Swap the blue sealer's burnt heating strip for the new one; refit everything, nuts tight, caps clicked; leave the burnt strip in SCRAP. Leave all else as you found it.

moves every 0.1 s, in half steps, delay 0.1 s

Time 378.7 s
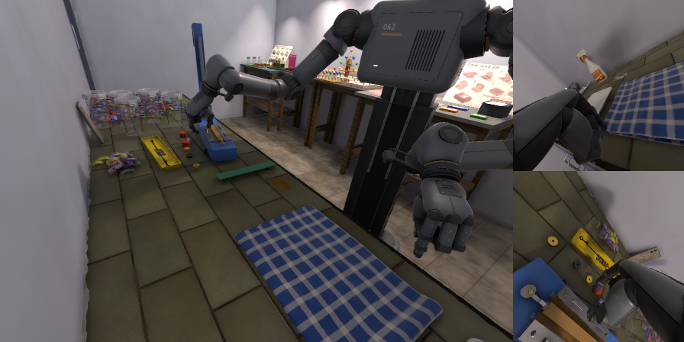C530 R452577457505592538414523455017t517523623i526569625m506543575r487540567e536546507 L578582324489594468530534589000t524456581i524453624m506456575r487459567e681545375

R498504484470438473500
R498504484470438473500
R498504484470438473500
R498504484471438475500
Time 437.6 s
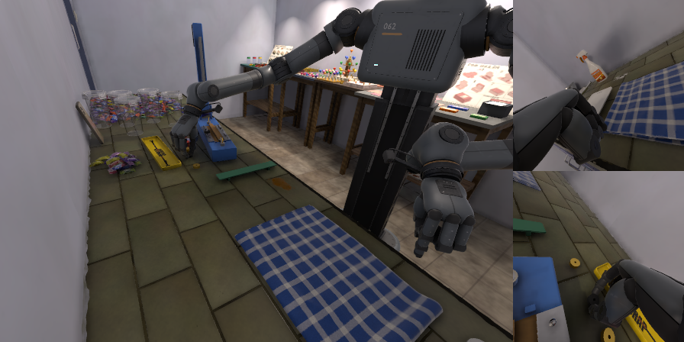C530 R441596442500600499452499412007t516529623i525561624m506544571r487540563e524532510 L578582324489594468530534589000t524456581i524453624m506456575r487459567e681545375

R500504500m500500497r500500497
R500498500m500500497r500500497
R500488500
R500480500m500500497r500501498
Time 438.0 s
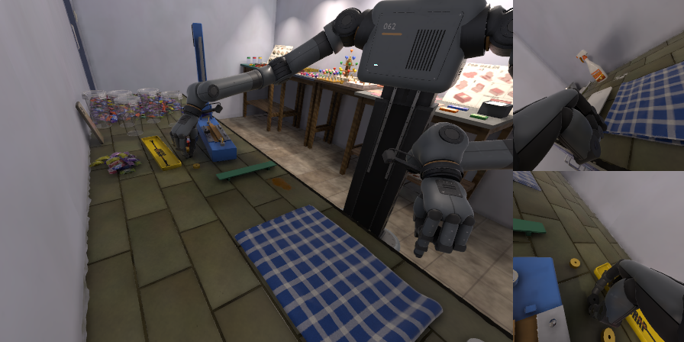C530 R441596441500600499452499412007t516529623i525561624m506544568r487540559e524532511 L578582324489594468530534589000t524456581i524453624m506456575r487459567e681545375

R501478502
hold
R500496500i499489496m500501498r500501499
hold
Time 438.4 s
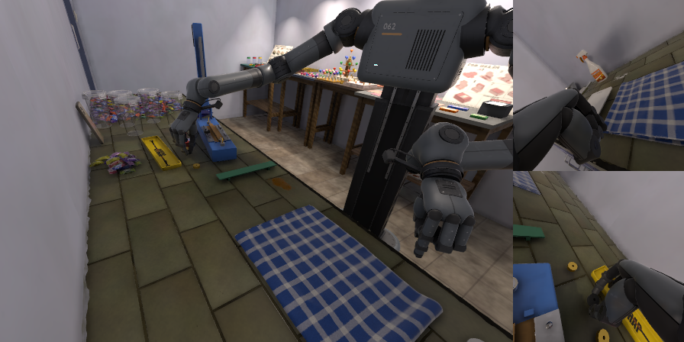C530 R441593442500600499452499412007t516529623i525561624m506544565r487541558e524531512 L578582324489594468530534589000t524456581i524453624m506456575r487459567e681545375

hold
Rt503512497r500501499
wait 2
R501486502
R504470505
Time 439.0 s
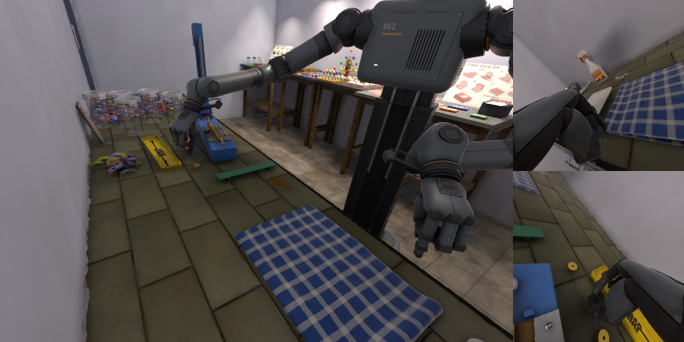C530 R441592441500600499452499412008t516529623i525561624m506545564r486543556e524531512 L578582324489594468530534589000t524456581i524453624m506456575r487459567e681545375

R513454516
R526444533502500499500
R544448556
R557456574
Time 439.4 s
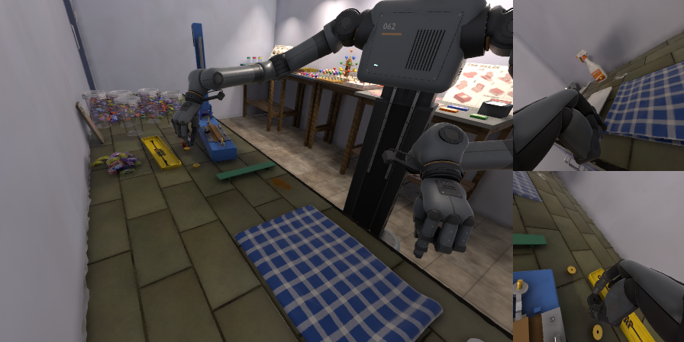C530 R444584445500600500452499412008t516529623i525561624m506545564r486543556e525529520 L578582324489594468530534589000t524456581i524453624m506456575r487459567e681545375

R566462585501498497500
R568462585503498497500
R565466577
R556474566
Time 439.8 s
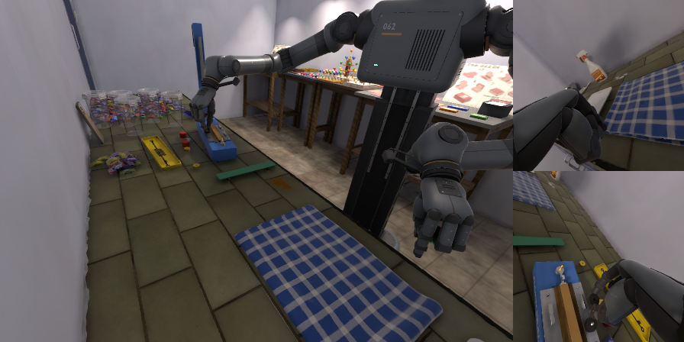C530 R458574464500600501452501412008t516529623i525561624m506545564r486543556e537522546 L578582324489594468531534589000t524456581i524453624m506456575r487459567e681545375

R542496552501500497500
R527520536
R514532518
R505530507
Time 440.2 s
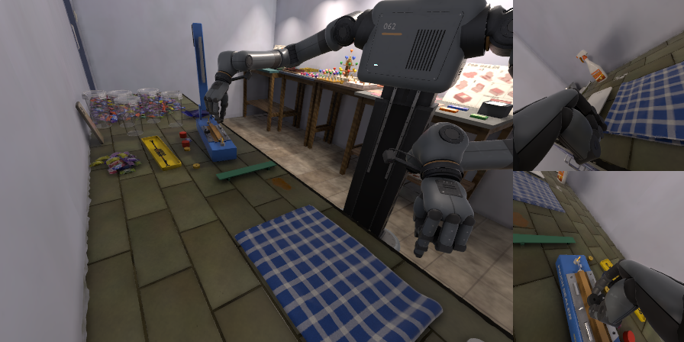C530 R467574473501600501452502412008t516529623i525561624m506545564r486543556e544521553 L578582324489594468530534589000t524456581i524453624m506456575r487459567e681545375

R501518502502500499500
hold
R500500500
hold
